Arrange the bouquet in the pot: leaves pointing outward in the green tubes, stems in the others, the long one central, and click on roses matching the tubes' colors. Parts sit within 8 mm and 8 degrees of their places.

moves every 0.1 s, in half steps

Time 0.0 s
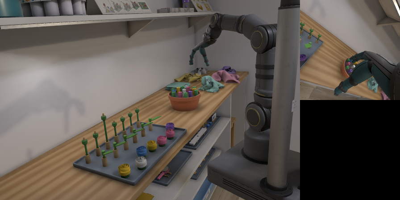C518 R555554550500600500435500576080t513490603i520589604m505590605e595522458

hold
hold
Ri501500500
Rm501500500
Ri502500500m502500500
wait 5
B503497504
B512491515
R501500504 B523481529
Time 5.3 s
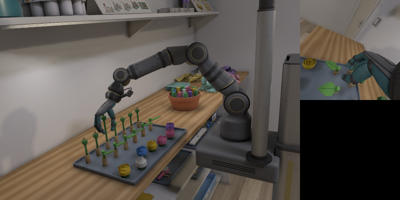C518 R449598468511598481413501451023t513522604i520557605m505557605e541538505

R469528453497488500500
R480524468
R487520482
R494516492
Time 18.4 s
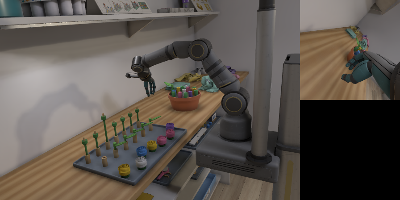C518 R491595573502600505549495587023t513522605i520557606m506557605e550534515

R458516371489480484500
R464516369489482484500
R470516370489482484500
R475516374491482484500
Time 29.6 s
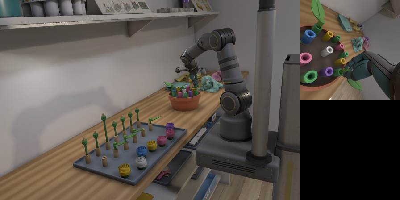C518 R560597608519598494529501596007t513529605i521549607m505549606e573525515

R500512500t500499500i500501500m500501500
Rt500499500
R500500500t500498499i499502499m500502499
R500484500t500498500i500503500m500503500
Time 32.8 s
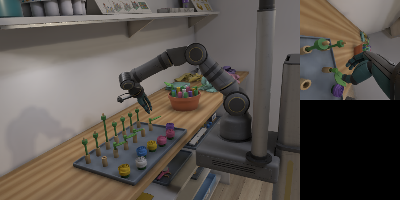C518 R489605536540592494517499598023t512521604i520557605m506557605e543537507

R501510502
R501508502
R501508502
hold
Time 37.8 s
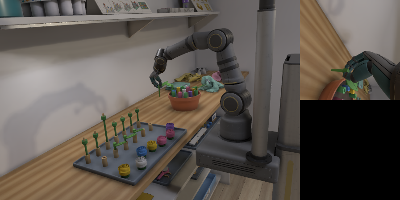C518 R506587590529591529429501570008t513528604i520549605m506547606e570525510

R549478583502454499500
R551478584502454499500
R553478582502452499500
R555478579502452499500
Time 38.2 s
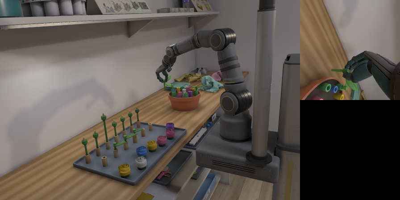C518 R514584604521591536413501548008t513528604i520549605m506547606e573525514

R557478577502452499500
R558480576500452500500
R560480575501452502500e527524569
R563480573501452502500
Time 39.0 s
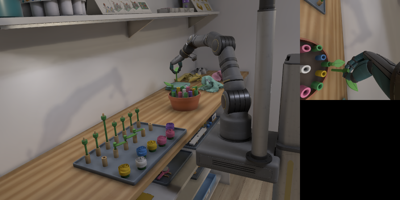C518 R534578628500591543400501498008t513528604i520549605m506547606e581535538

R551508545500468500500
R541516535500474500500
R531522527502480499500t499505499i500498500
R520524518502486499500t499504500
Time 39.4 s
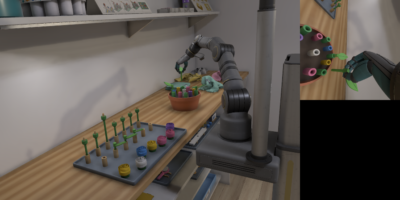C518 R543580636492590542403501478008t513528604i520549605m506548606e583545548

R510524510t499504499
R503520505
R500516500i500499499
R500514500
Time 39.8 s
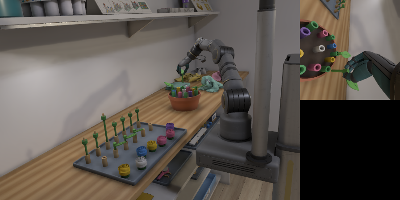C518 R544584637490590542403502474008t512527604i520549605m506548606e584547550

R498510501
R498508501
R497506500
R499506498
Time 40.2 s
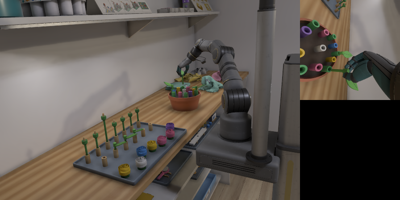C518 R544585637491590542403502475008t512527604i520549605m506548606e584547550

hold
hold
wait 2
Rt501504499
R497500500
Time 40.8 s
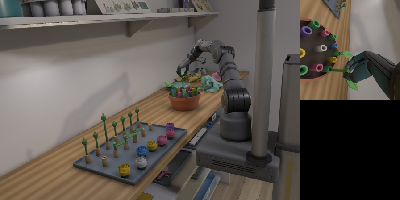C518 R544586637491590542403502475008t512527604i520549605m506548606e584547550

hold
hold
R496504498500500503500
R496506498
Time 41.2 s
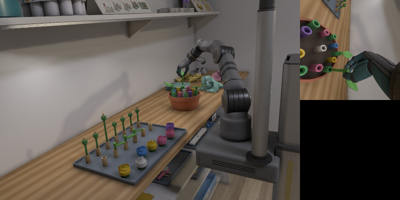C518 R544586637490590542403501475008t513527604i521549605m506547606e584547550

R497510500
R497512500
R500516500
R500516500
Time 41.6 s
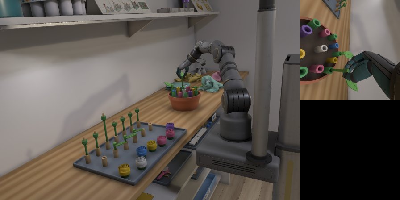C518 R543588637489590542403500475008t513527604i521549605m506547606e585547549

R500514500501500502500
R500510500
R499506498
hold
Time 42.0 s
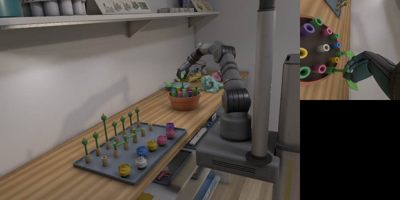C518 R544590637489590542403500475008t513527604i521549605m506547606e585546549

hold
R498500501
hold
hold
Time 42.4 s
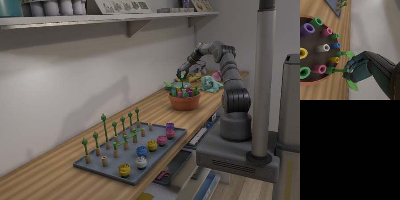C518 R543591637489590542403500475008t513527604i521549605m506547606e585546549

R500508500500502500500
R501516502
R501526502
R500532500
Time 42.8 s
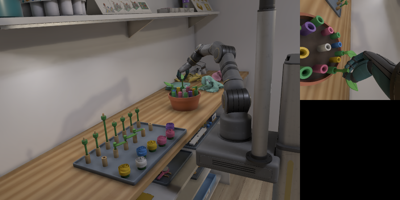C518 R544593637489590542403500475008t513527604i521549605m506547606e586546549

R500532500
R499526498t500503499
R500518500t500501500i500499500m500499500
R500510500t500499500i500501500m500501500
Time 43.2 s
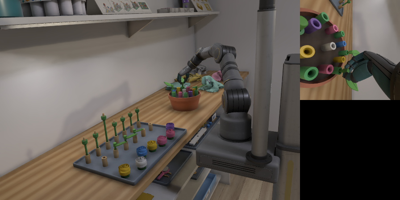C518 R544598637489590542403500475009t513527604i521549605m506548606e586547550

R500506500t500499500i500502500m500502500
R497500500t500498500i500503500m500502500
R497482500t500497500i500503500m500503500
R497464500t500495500i500505500m500507500
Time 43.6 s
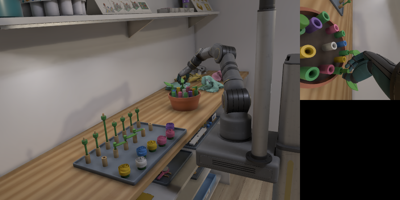C518 R544598637489590542403500475014t513525604i521552605m506550606e586547550

R494452492t500497500i500505500m500507500
R488452479499500498500
R473462451496498498500
R458476422494494499500
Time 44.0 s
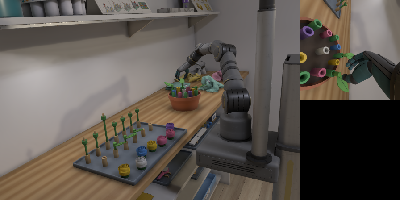C518 R542590634490590542403500475022t512522604i521557605m506557606e585543547

R443490398492490499500
R436500384492488499500i499500500
R432506379490488497500
R433508376489490498500
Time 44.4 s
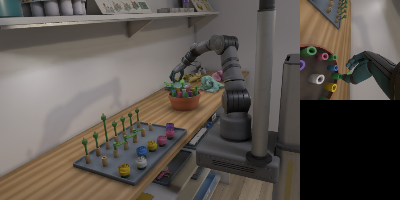C518 R531589615488592537405500470023t512521604i520557605m506557606e583533534

R433510376489490498500
R433510376489488498500
R432510379489488495500
R432510379489488495500
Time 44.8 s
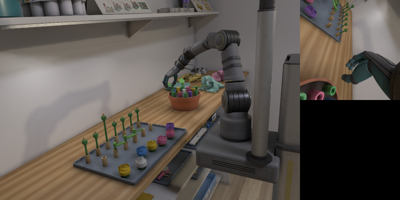C518 R519591593487594531407499464023t512521604i520557605m506557606e581527523

R432510379489488495500
R432510379490488497500
R434508378490488497500
R432508379490490497500
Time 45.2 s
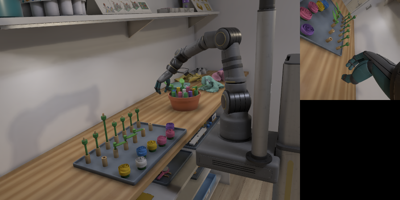C518 R508593572488596525409499457023t512521604i520557605m506557606e578524513

R432510379489488495500
R432510379491488494500
R432510379491488494500
R432510379492490496500
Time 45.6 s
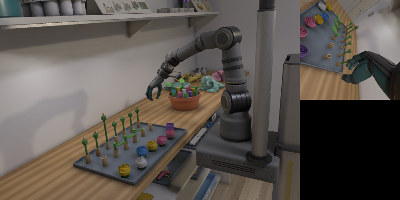C518 R496595551489598519413500451023t512521604i520557605m506557606e577523507

R432510379490490497500
R432510379490490497500
R434510378491488494500
R432508379491488494500
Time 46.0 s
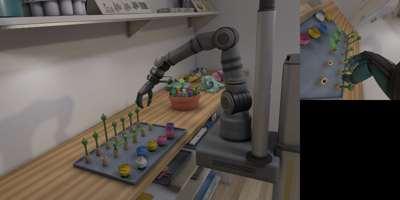C518 R484597530491599513416500446023t512521604i520557605m506557606e574524507

R432508379492488496500
R432510379492488496500
R432510379492488496500
R432510379492490496500
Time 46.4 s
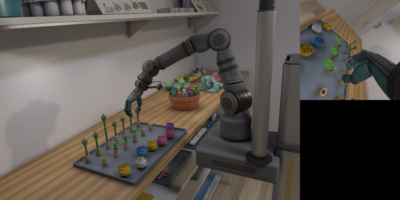C518 R472598508494599508420500440023t512521604i520557605m506557606e567526512

R433508383492490496500
R437508390492490496500
R445508401494490495500
R452510414495492496500
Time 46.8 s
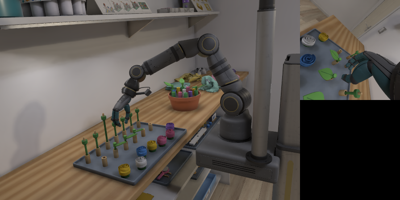C518 R461600489497600504424500435023t512521604i520557605m506557606e555531514

R461512430496494498500
R468514444
R478512462497498500500
R488514476
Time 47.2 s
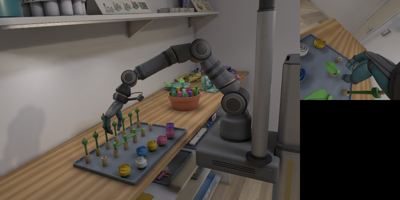C518 R455602477498600502425500433023t512521604i520557605m506557606e547535512

R495514489
R498512497
R500510503
R500510503
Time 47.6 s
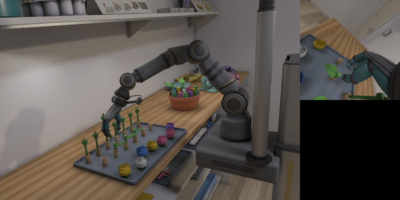C518 R454605476498600502426500433023t512521604i520557605m506557606e546536512

R501508502
R501508502
hold
R501504502
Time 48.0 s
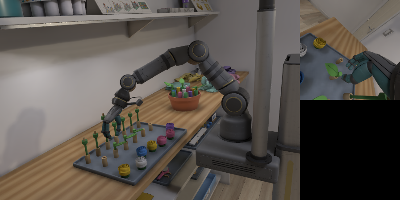C518 R454606476498600502426500433023t512521604i520557605m506557606e545536512

hold
R501500502
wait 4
R502498503
hold
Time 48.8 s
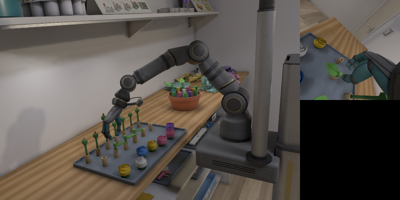C518 R454607476498600502426500433023t512521604i520557605m506557606e545536512

hold
hold
R501510502
R501524502
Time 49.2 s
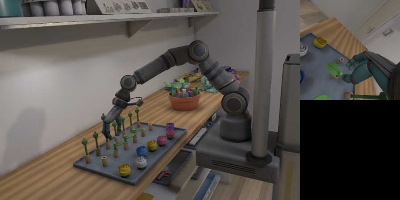C518 R454607476498600502426500433023t512521604i520557605m506557606e545536512

R500534503
R498538501
R498532501
R501526502t500503500i500498500m499496499
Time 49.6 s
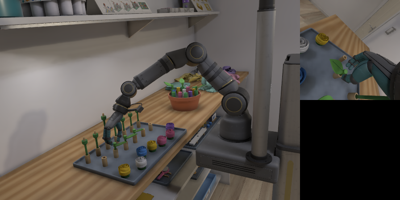C518 R454614476498600502426500433023t512522604i520557605m506557606e543538513

R501516502t500505500i500496500m499494499
R501510502t500505500m500494500
Rt500505500i500496500m500495500
Rt500504500i500496500m500495500
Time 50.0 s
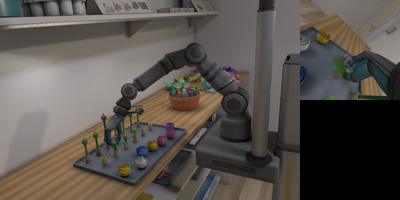C518 R454615476498600502426500433011t513527605i520552605m505550605e543539513

Rt500504500i500496500m500495500
Rt500499500i500496500m500500499
Ri500496500m500500499
Rt500502499i501500500m500498499
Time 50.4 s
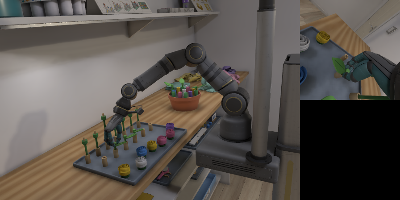C518 R454615476498600502426500433010t513526605i520549606m505549605e543539513

Rt501508498i500499499m500496499
R501496502m500496499
R501480502t500506499i499498499
R501460502t500505499m500496499
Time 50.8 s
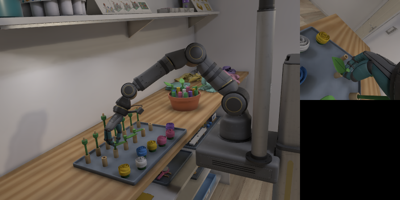C518 R454614476498600502426500433008t513528605i520549605m506549606e543539513

R501440502
R503430505
R510434515500502500500
R522440531500504500500m499496498
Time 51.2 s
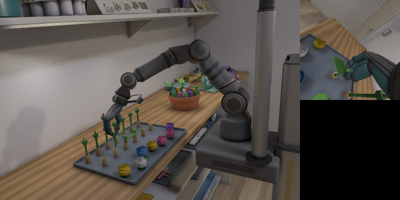C518 R455603477498600502425500434008t513528605i520549605m506548606e546535512

R540452557500512500500t500506498
R557458582500518500500
R570466600500524500500
R576472608499526498500t500506498i499497499m500496498
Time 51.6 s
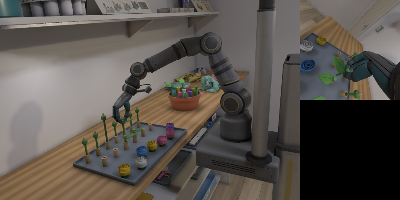C518 R463597489498600502420499441007t513529604i520549605m505548605e559529512

R577476610499526498500t500507498
R578478611500526497500
R579478608500526497500i500497499
R579478608500528497500
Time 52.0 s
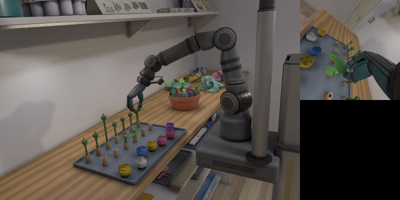C518 R478592509499600502410500456007t513529604i520549605m505548605e572524505

R577478610499528498500
R578476611500526500500
R578476611500526500500
R577476610500526500500
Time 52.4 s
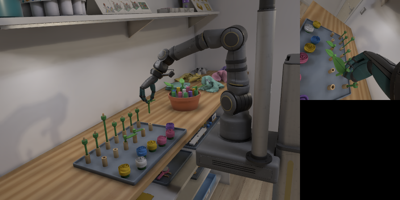C518 R490589526499600502405499469007t513529604i520549605m505548605e579523496

R577478610499526498500
R575478611500526497500
R578478611500526497500
R577478610500528497500
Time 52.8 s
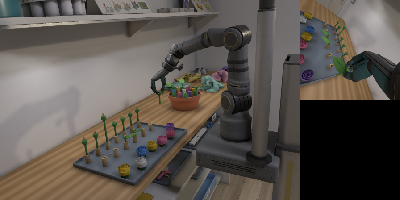C518 R506584547500600501401500486007t513529604i520549605m505548605e581523495

R577478610499528498500
R577480610499528498500
R578478611500526500500
R577478610500526500500
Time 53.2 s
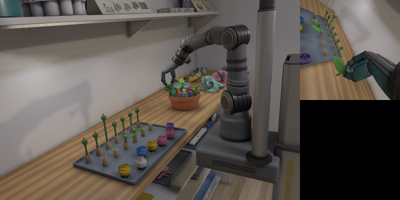C518 R519581565500600501400500503007t513529604i520549605m505548605e581523498

R577478610500526500500
R576480608500526500500
R574484605502526499500
R569490598502524499500
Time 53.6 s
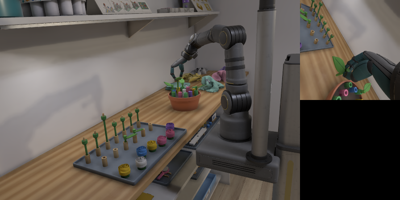C518 R533577584500600501402500518007t513529604i520549605m505548605e581523506

R561498587500522497500
R551508576499518498500
R540518560500514500500
R528526544500510500500
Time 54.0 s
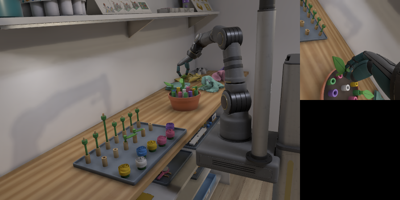C518 R542579596501600500404501528007t513529604i520549605m505548605e581525515

R518528526t499507498m500495498
R509524513e508502511
R502520503
R501516502
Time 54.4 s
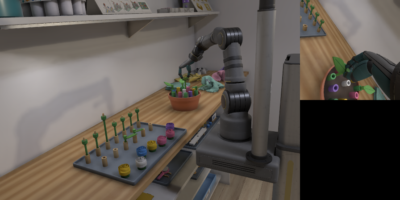C518 R544583599501600500405501530007t512529604i520549605m505548605e582525517

R498514501
R498512501
R498508501
R498506501
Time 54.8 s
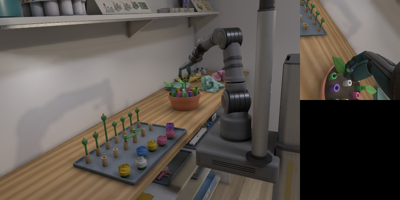C518 R543585599501600500404501530007t512529604i520549605m505548605e582525518

R498506501
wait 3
R500500500
hold
R500502500501500502500
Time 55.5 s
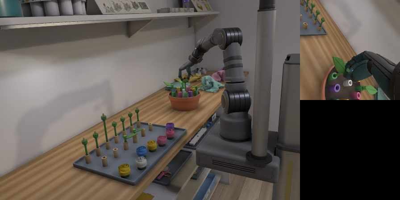C518 R543586599501600500404501530007t512529604i520549605m505548605e582525518

R500506497504500502500
R500510497
R500512497
R498514501
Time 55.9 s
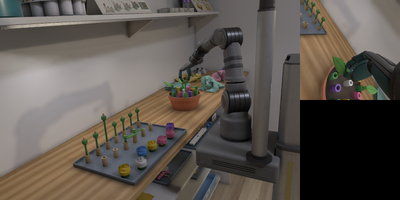C518 R544587598500600502405499530007t512529604i520549605m505548605e582525517

R498516501
R498516501
R498514501
R498510501
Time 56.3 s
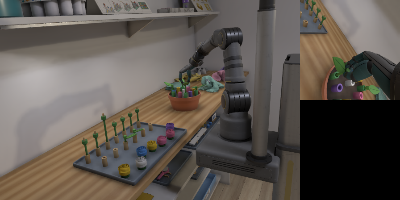C518 R543590598500600502404499530007t512529604i520549605m505548605e582525518

hold
hold
R500500500
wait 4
R497500500
hold
